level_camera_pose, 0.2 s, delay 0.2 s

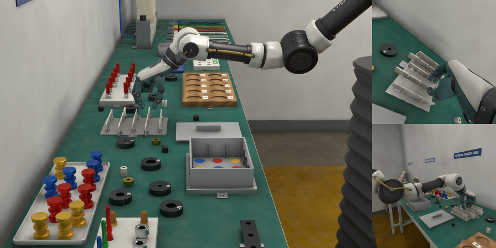R -115 487 1486, -9 100 0, -100 -9 0, 20, tips 15 29 124, 24 64 126, 6 64 126, -10 40 66, -21 39 60. Base. Camera 551, 0 35 94, 100 0 0
R471622622491600500400491500020t500500500i500500500m500500500r500500500l500500500 B500500500

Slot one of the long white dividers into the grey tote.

R471622622491600500400491500007t500506498i500495498m500496499r500500499l500500499
